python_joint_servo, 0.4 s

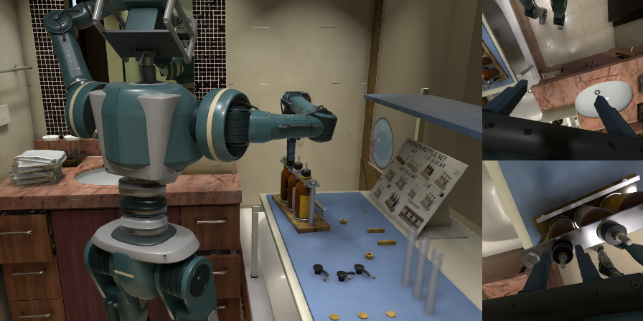R joints 82 32 -76 71 -100 97 100, 568 -210 1060, 0 0 -100, -88 -47 1, 40. L joints -16 142 54 89 143 -109 42, 347 231 1414, 0 0 -100, 0 100 0, 110. Torso joints 493. Base. Camera -816 -667 1462, 87 41 -28, 43 -90 0
right.servo_j([1.429, 0.559, -1.322, 1.245, -1.740, 1.700, 1.743])
right.gripper.move(0.040)
left.servo_j([-0.274, 2.479, 0.938, 1.558, 2.496, -1.902, 0.728])
left.gripper.move(0.110)
torso.move(0.493)
base.move(0.000, 0.000, 0.000)

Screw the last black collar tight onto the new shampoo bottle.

right.servo_j([1.447, 0.564, -1.356, 1.251, -1.721, 1.682, 0.872])
